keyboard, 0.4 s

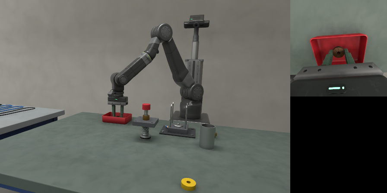R -155 271 1034, 1 100 0, -97 1 23, 37. Base. Camera 300, 0 14 99, 100 -3 0

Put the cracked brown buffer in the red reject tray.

> d1 f10 z13
